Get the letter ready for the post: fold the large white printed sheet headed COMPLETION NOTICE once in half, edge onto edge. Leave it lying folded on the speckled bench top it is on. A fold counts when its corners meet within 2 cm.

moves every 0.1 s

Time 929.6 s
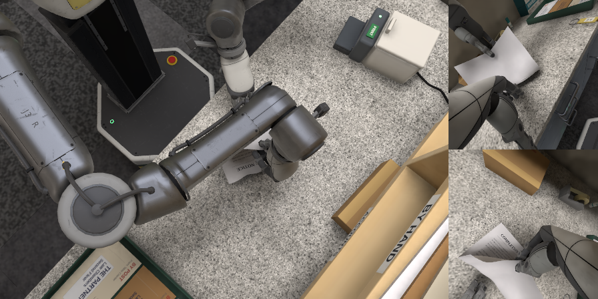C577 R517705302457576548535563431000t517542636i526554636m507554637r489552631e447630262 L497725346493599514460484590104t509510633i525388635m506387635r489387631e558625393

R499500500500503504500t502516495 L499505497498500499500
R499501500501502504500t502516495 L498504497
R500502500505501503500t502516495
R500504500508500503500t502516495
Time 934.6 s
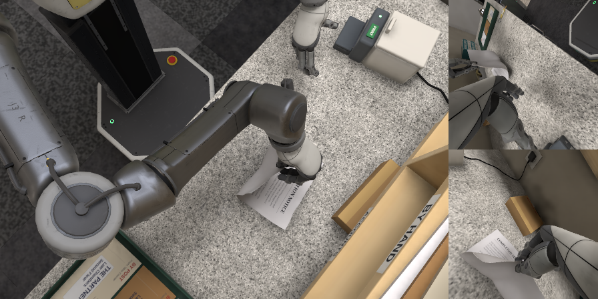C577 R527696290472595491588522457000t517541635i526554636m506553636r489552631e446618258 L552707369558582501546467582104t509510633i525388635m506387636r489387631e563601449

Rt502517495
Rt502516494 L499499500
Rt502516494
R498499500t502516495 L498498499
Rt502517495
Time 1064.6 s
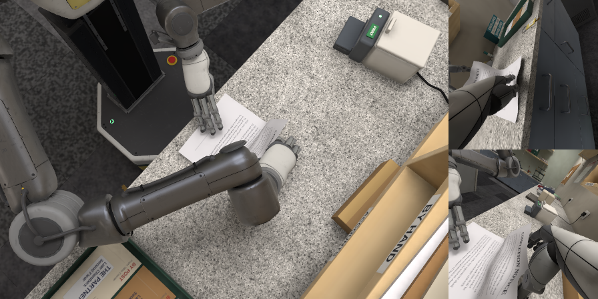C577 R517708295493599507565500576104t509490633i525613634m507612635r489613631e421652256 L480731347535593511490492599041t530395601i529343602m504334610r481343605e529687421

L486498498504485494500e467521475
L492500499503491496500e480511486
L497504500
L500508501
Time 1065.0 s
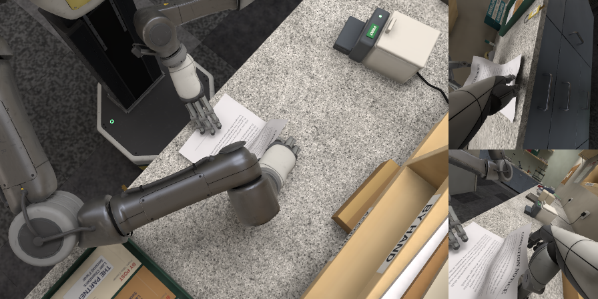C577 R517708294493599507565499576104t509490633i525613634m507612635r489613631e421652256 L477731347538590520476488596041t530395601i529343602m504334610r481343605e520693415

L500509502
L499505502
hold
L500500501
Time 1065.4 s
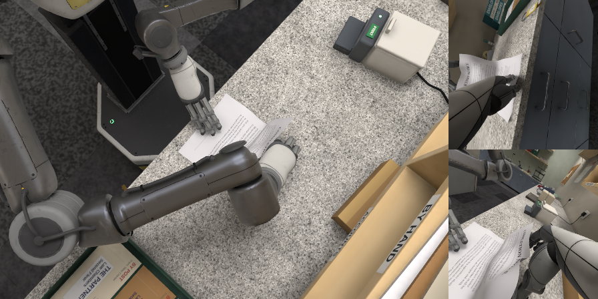C577 R517708295493599507565500576104t509490633i525613634m507612635r489613631e421652256 L477733347538590520476489596041t530395601i529343602m504334610r481343605e519694416

hold
hold
Li500501501
hold
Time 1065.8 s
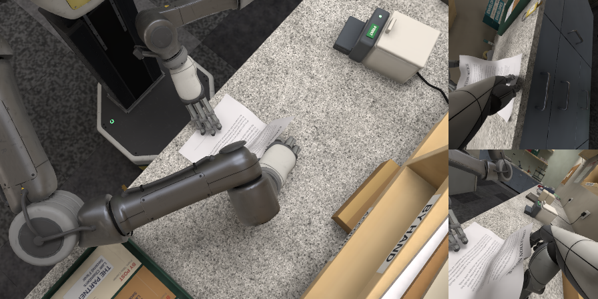C577 R517708294493599507565500576104t509490633i525613634m507612635r489613631e421652256 L477733347538590520476489596040t530395601i529343602m504334609r481343605e519694416

L500500501i500502501
Li500503503
L500500501i500503503
Li500503503
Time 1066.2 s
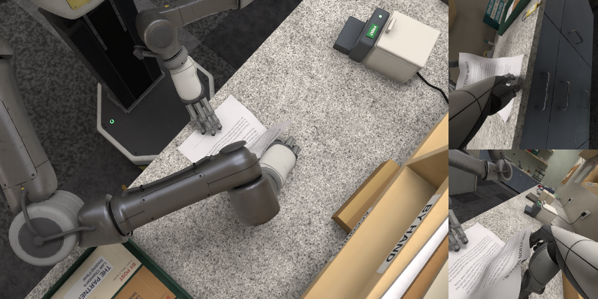C577 R517708294493599507565500576104t509490633i525613634m507612635r489613631e421652256 L477733347538590520476489596040t530395601i529345604m504334610r481343605e520693416

Lm500500501
L500500501
Ri498500500m499487499r500495501
Ri495500500m498462490r499471498
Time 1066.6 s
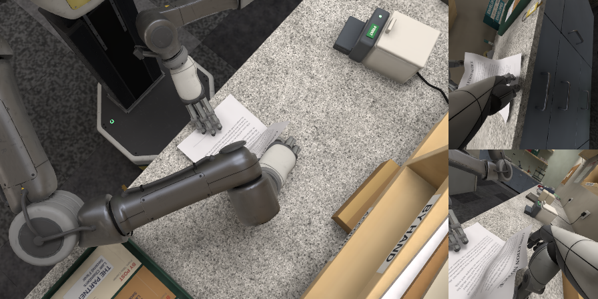C577 R517708294493599507565500576104t509490633i524613634m506608635r489612632e421652256 L477733347538591520476489596039t530395601i528346604m504334610r481343605e520693416

Ri493499500m499444466r499437474 Li501501502
Ri494499500m501454454r500441447
Rm501477464r501468450
Rm501494484
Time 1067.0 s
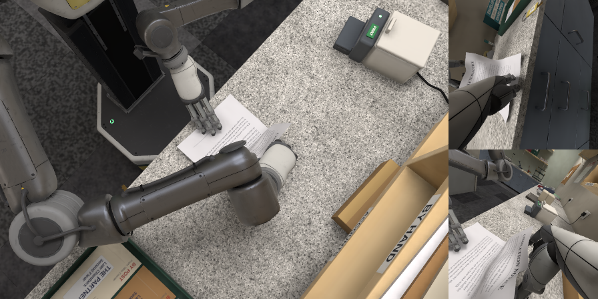C577 R517708295493599507565500576075t509490633i517612634m506548590r488543583e421652256 L477733347538591519476489596039t530395601i528345605m504334610r481343605e520693416

Rm501498492r501499491
Rm500500494r501501494
Rr500501496 Li502501501
R497502502502502502500m500500498 L500500501500500502500
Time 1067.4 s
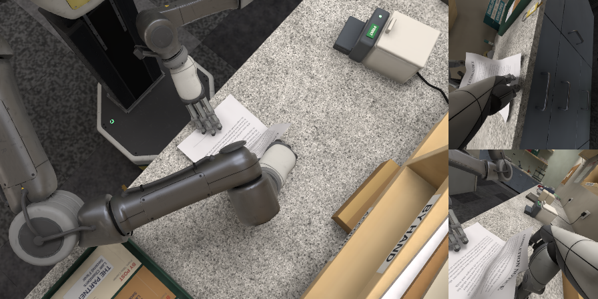C577 R517708295493599507565500576074t509490633i516612634m506547581r489543572e421652257 L477733347538591519476489596039t530395601i528345605m504334610r481343605e520693416

R491508505505506507500 L499501501499499506500
R487512509507509509500 L499502501498498509500
R487514511505507506500 L499502501497498510500
R487514511502504503500 L499502501498499509500
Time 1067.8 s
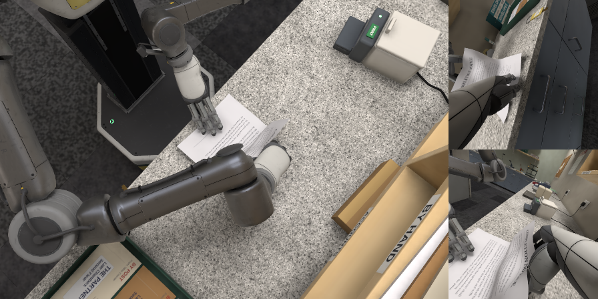C577 R513712297485598515571500570074t509490633i516612634m507547580r489543572e419655257 L477734347529594517475490596039t530395601i529345605m504334610r481343605e521693421

R488513511500502500500 L499501501499500505500
R488511512499501498500
R486507513497500497500e487505499 Lm501501500
R485504514496500496500e486503498
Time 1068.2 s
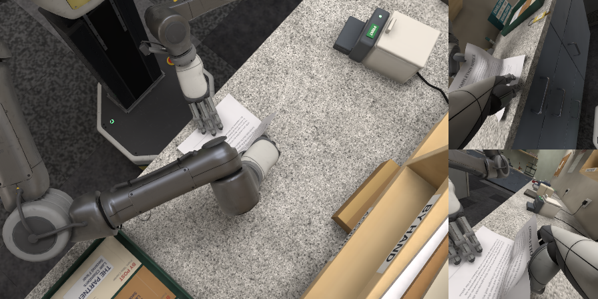C577 R508718302486598514573501568074t509490633i516612634m507547580r489543572e413659257 L476735347523596515475491596040t530395601i529345605m504334610r481343605e522693423

R485502514495500495500
R486503514495500495500
R487504513496500495500 Li501501501
R488506513496499495500
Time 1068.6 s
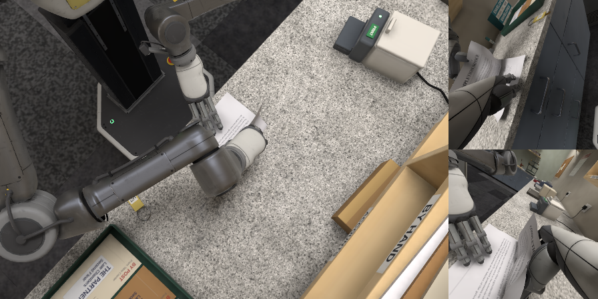C577 R502719307493599508573500568074t509490633i516612634m507547580r489543572e406661257 L476735347523596515475490596039t530395601i529345604m505334609r481343605e522693423

R489508512495499495500 Lm500500501
R490510510496500495500
R492510508497500497500
R493510506498500498500
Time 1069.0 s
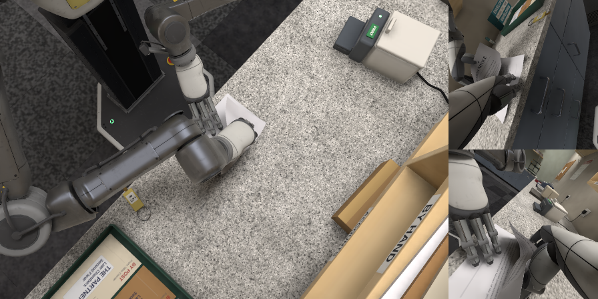C577 R498723311500600502573499569074t509490633i516612634m507547580r489543572e401666260 L476734347523596515475490596040t530395601i529345604m504334610r481343605e522693423

R495510505
R496510505
R497510504t500501500 Li500500501
R498509503
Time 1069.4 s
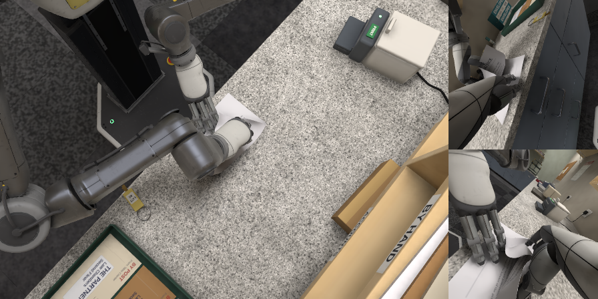C577 R497727312501600501573499569075t509489632i516612634m507547580r489543572e399668261 L476734347523596515475491596039t530395601i529345605m504334610r481344605e522693423

R499506503 Lm501501500
Li501499499
R499503502t501503501 Li501498498
Li501498497
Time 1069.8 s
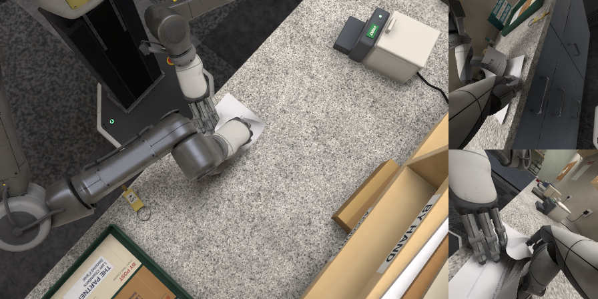C577 R497728312501600501573499569075t509488632i516613634m507547580r489543572e399669261 L476735347523596515476491597040t530395601i529344604m505335610r482344606e522693423

Rt500504500 Lr499500499
Rt501505501
Ri502499501 Lm501500501
Li502498496
Li502498496r499499499
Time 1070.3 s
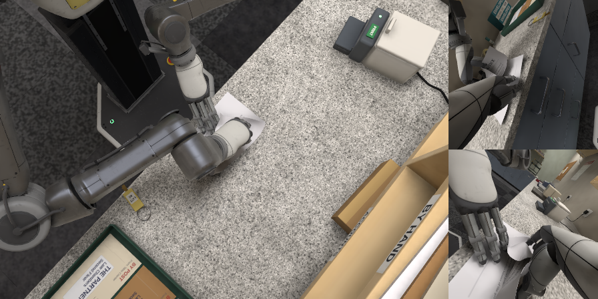C577 R497728312501600501573499569074t509491632i516614634m507547580r489543572e399669261 L476734347523596515476491597040t530395601i529345605m505334610r481344605e522693423

Ri501498501 Li502498495
Ri501497501 Li502497494
Li502496493r498499499
R500497501i501497501 Li501495491m500500501
R502491499 Li499498497
R503486498 Li499500500r499500500
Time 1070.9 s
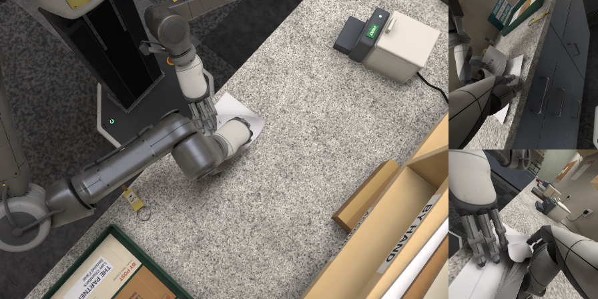C577 R497727312501600501573499568070t509493633i517611635m507547580r489543572e399668261 L476735347523596515476491597041t530395601i530343602m505334610r480343604e522693423

R504483497 Lm500501501r501501501
R504482497501500502500t500498500i499501500
R505481496503500504500t499497500
R506479495505500505500
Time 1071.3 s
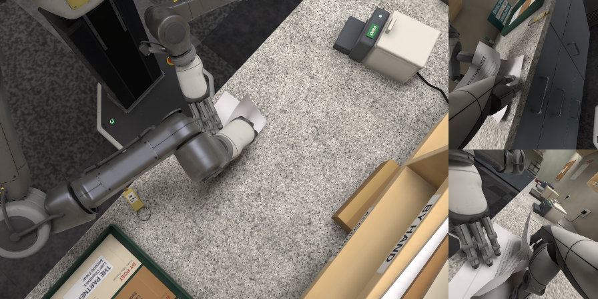C577 R499720310498600503573500568072t509491633i517611635m507547580r489543572e402664258 L476735347523596516476490596040t530395601i529344604m505333609r481344605e522693423

R506478495506500506500t500499500i500501500 Li500499498
R504480496507500508500 Lm500502501
R503482498510500510500 Li500499497
R503483499512500512500
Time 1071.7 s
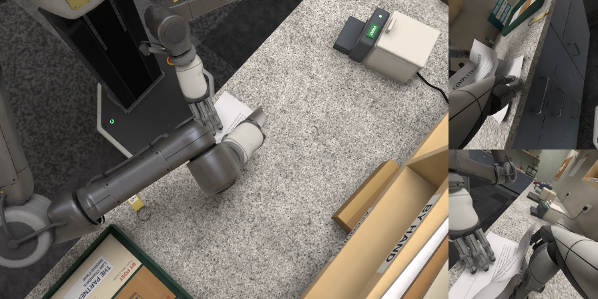C577 R500711309487598514573500568073t509490633i517612634m507547580r489543572e408656255 L476734347523596515476490597039t530395601i529345605m504335610r481344605e522693423

R502484499512500514500 Li500499496
R502485499513500514500 Li500498495
R502487499513500514500 Li500499497
R501490500510500510500 Li500501502
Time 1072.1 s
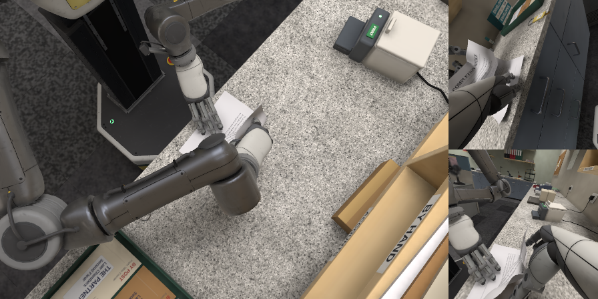C577 R501705309468589531573502569073t509490633i517612634m507547580r489543572e415653255 L476735347523596516476490596040t530395601i529343600m505334609r481344605e522693423

R500495501505500505500 Li500501503m501501502
Li500502503
hold
Li500501501
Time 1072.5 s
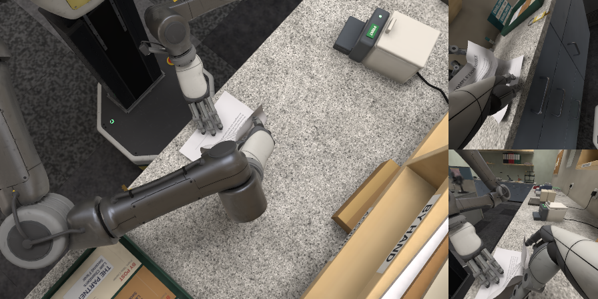C577 R500704309464586535573502569073t509490633i517612634m507547580r489543572e417653255 L476734347523596515476490596040t530395601i529345604m505334610r481344605e522693423

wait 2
R500501500
hold
Lm501501502
hold
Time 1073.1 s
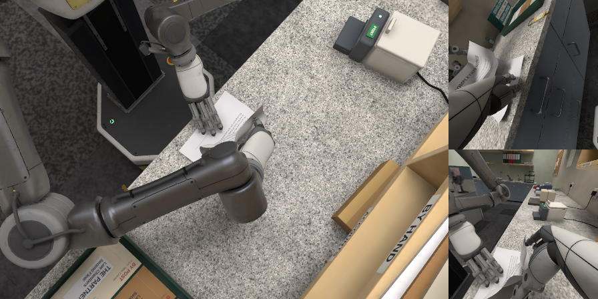C577 R501704309464586535573502569073t509490633i517612634m507547580r489543572e417653255 L476735347523596515476490596040t530395601i529345604m505334610r481344605e522693423

hold
Lm501502502
hold
Lm501502501
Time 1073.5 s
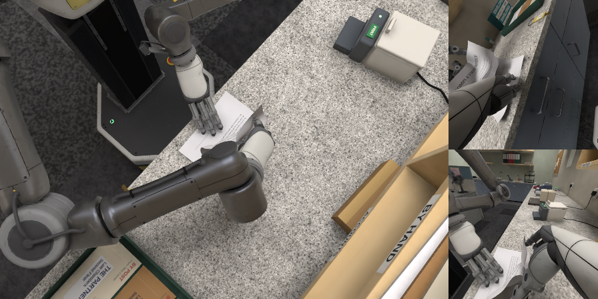C577 R501704309464586535573502569073t509490633i517612634m507547580r489543572e417653255 L476735347523596515476490596040t530395601i529345604m505334610r481344605e522693423

hold
hold
hold
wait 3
Li500500501
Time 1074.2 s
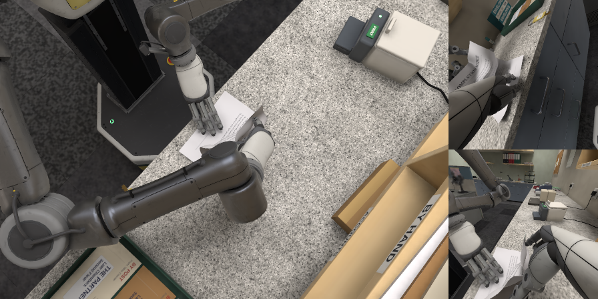C577 R501704309464586535573502569073t509490633i517612634m507547580r489543572e417653255 L476735347523596515476490596039t530395601i529345604m505334610r481344605e522693423

Lm501501502
hold
hold
Lm500502502
Li500501500
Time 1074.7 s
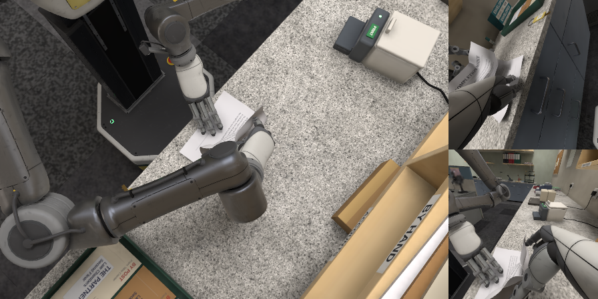C577 R501704309464586535573502569073t509490633i517612634m507547580r489543572e417653255 L476734347523596515476491597040t530395601i529345605m505334610r481344605e522693423

hold
hold
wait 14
Lm501501502
hold
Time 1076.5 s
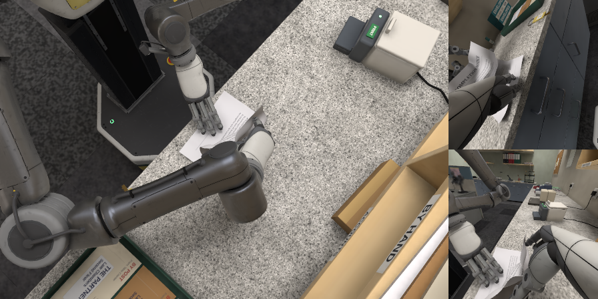C577 R501704309464586535573502569073t509490633i517612634m507547580r489543572e417653255 L476734347523596515476490597039t530395601i529345604m505334610r481344605e522693423

hold
hold
Lm500501501
hold
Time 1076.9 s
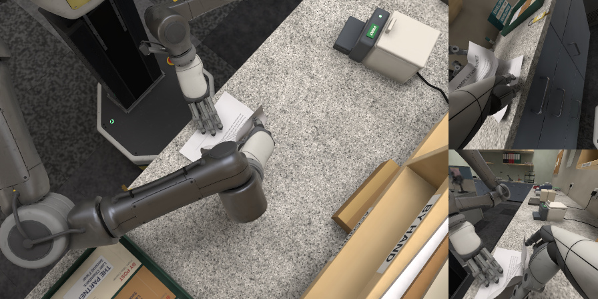C577 R501704309464586535573502569073t509490633i517612634m507547580r489543572e417653255 L476734347523596515476491597040t530395601i529345604m505334610r481344605e522693423

hold
Lm500502501
hold
hold
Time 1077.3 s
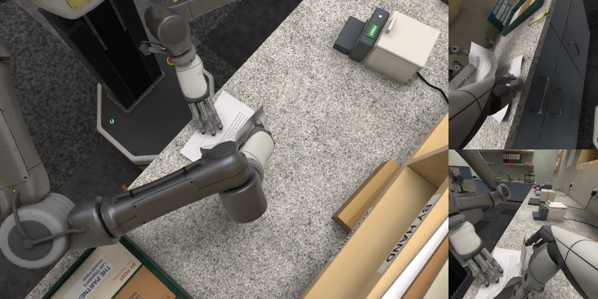C577 R501704309464586535573502569073t509490633i517612634m507547580r489543572e417653255 L476735347523596515476490597039t530395601i529345604m504334610r481344605e522693423

Lm501501502
hold
Li500500501
hold
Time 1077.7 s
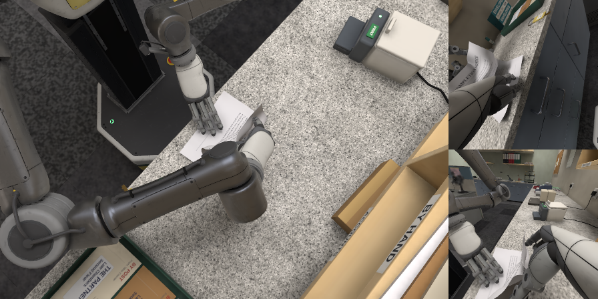C577 R501704309464586535573502569073t509490633i517612634m507547580r489543572e417653255 L476734347523596515476490597040t530395601i529345604m504334610r481344605e522693423

hold
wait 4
Li500501500m501502501
hold
R498501503501500501500
